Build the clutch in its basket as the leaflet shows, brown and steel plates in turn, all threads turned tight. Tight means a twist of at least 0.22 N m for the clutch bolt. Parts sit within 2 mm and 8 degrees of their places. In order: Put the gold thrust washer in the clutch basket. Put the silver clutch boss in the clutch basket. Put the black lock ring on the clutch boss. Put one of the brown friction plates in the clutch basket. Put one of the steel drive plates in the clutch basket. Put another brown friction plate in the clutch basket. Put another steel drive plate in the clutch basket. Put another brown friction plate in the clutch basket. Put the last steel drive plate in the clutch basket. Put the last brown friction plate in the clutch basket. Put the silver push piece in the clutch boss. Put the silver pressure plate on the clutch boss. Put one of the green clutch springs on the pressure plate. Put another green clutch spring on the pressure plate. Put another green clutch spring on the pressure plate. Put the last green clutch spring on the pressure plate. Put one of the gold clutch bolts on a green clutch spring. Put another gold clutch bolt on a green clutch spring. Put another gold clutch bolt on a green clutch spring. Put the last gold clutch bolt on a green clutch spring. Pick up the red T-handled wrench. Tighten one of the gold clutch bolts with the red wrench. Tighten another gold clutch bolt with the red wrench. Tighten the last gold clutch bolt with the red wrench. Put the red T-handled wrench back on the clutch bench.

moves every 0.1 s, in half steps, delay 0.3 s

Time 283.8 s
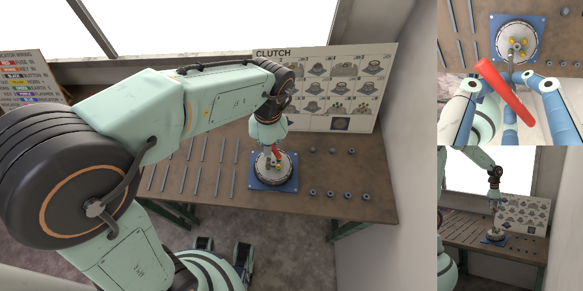C560 R509648329500600499583500444005t500491646i510506646m491505646e458544273

R499498498500384500500
R502500499500382500500
R502500499500384500500
R502500499500384500500
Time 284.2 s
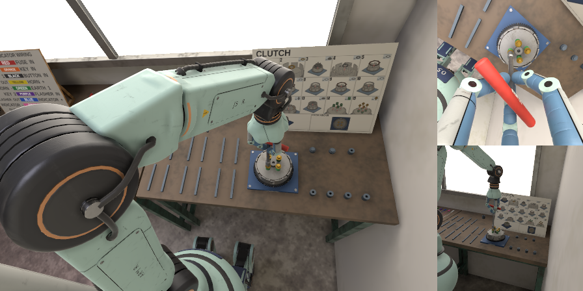C560 R509648329500600499600500497005t500491646i510506646m490505646e458543273

R502498499500384500500
R502498499500382500500
R500498500500384500500
R500500500500384500500
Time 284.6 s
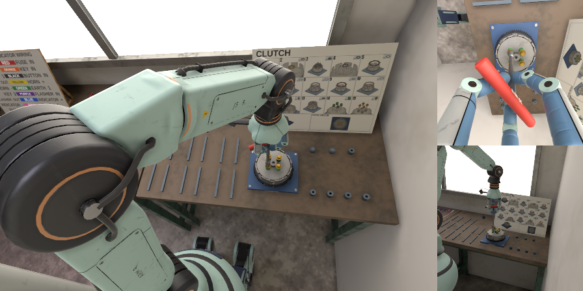C560 R509648329500600500558500582005t500491646i510506646m490505646e458543273

R500500500499384498500
R503500501499382498500
R501498502500382500500
R501498502500384500500
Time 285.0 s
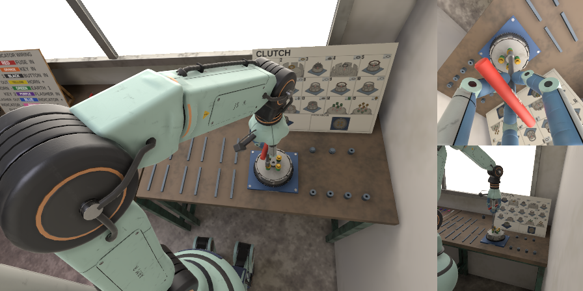C560 R509648329499600500474500597005t500491646i510506646m490505646e458543273

R500500500500382500500
R500500500500382500500
R500498500500388500500
R500498500499408498500
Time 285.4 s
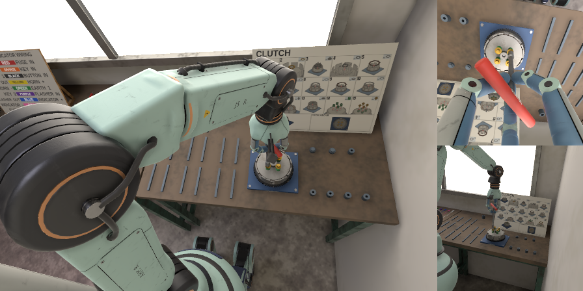C560 R510648329500600500414500551005t500491646i510506646m490505646e458543273

R500500500499432498500
R498500501500464500500
hold
hold
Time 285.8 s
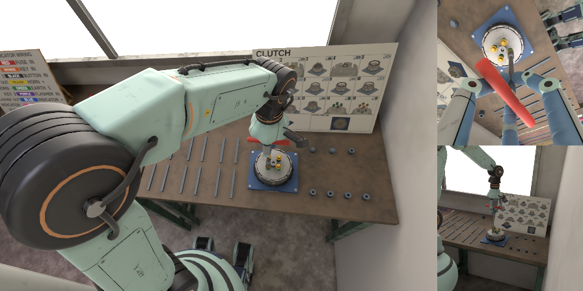C560 R510648329500600499407500463005t500491646i510506646m490505646e458544273

hold
R500500500
R501502502
R499508503
R498512501
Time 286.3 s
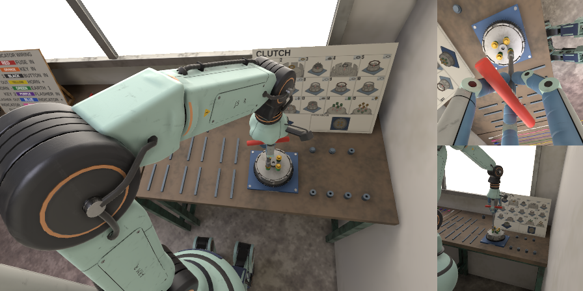C560 R510648329500600499414500449005t500491646i510506646m490505646e458544273

R500510500500512500500
R502504499500526500500
R501502497500538500500
R501500497500542500500
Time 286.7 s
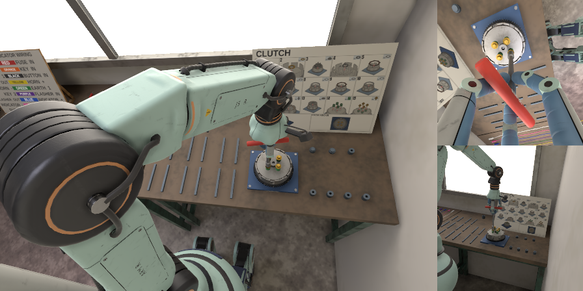C560 R509650330500600499414499449005t500491646i510506646m490505646e459544274

R502500499500528500500
R500500500
hold
hold
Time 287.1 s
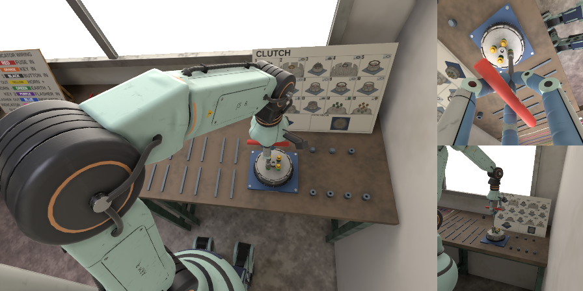C560 R510651329500600499404500472005t500491646i510506646m491505646e459544274

Rt500506497i489495494m512494493
R497500499t500502499i496498498m504498498
R494500501t500499500i501501500m499501500
R494500506500502500500t500497500i503502500m497502500
R492500511500512500500t500495500i504503500m496502500
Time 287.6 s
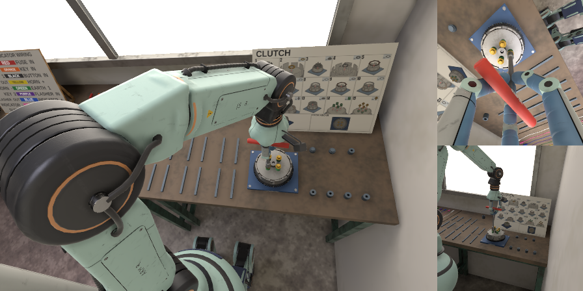C560 R510651329500600499403500476005t500491646i510506646m490505646e459544274

R490500515500524500500t500486500i510506500m490506500
R492500518500538500500t500489500m492505500
R495500521500552500500i505503500
R502500517500568500500m498501500
